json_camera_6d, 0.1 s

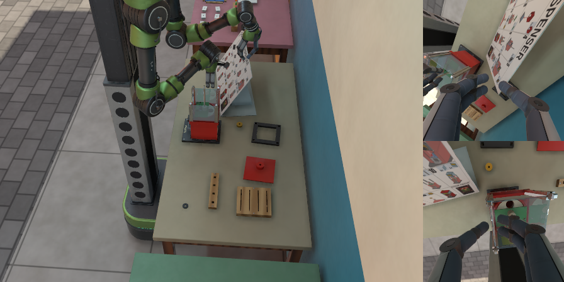R -3 -275 1962, -1 69 72, -9 72 -69, 14, tips 0 -17 146, 12 15 147, -12 15 147. L 166 -412 2006, -21 77 61, 88 -12 46, 17, tips 0 17 145, 12 -17 146, -12 -17 146. Base. Camera 1538, 0 -68 -74
{"right": {"position": [-0.003, -0.275, 1.962], "rotation": [0.996, 0.070, -0.057, -0.090, 0.718, -0.690], "gripper": 0.014, "thumb": [0.000, -0.017, 0.146], "index": [0.012, 0.015, 0.147], "middle": [-0.012, 0.015, 0.147]}, "left": {"position": [0.166, -0.412, 2.006], "rotation": [-0.424, -0.631, 0.649, 0.881, -0.121, 0.458], "gripper": 0.017, "thumb": [0.000, 0.017, 0.145], "index": [0.012, -0.017, 0.146], "middle": [-0.012, -0.017, 0.146]}, "base": [0.000, 0.000, 0.000]}

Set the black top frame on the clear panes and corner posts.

{"right": {"position": [0.022, -0.270, 1.937], "rotation": [0.976, 0.200, -0.080, -0.200, 0.704, -0.681], "gripper": 0.014, "thumb": [0.000, -0.016, 0.146], "index": [0.012, 0.015, 0.147], "middle": [-0.012, 0.014, 0.146]}, "left": {"position": [0.175, -0.391, 1.985], "rotation": [-0.392, -0.642, 0.659, 0.898, -0.112, 0.425], "gripper": 0.038, "thumb": [0.000, 0.028, 0.145], "index": [0.012, -0.027, 0.146], "middle": [-0.012, -0.027, 0.146]}, "base": [0.000, 0.000, 0.000]}
